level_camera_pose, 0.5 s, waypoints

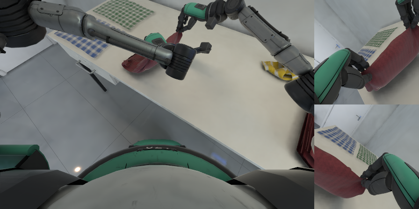R 106 309 535, -36 89 29, -69 -46 56, 0, tips 15 39 123, 22 49 125, 3 46 125, -12 47 122, -28 49 109. L -12 307 360, -20 89 41, 38 46 -80, 3, tips 16 -42 123, 21 -61 126, 3 -60 126, -13 -55 123, -28 -55 109. Base. Head 0 57. Camera 1253, 0 91 41, 100 0 0
R526577384464589529431454556000t500500500i500500500m500500500r500500500l500500500 L497577340480589541538546420003t500500500i500500500m500500500r500500500l500500500 B500500500 E500500

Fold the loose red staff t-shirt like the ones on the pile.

R526561385456582537437443553000t504530484i497479490m503492495 L494560343478582554531558425000t504469483i499520492m501511495r500502499l500501500
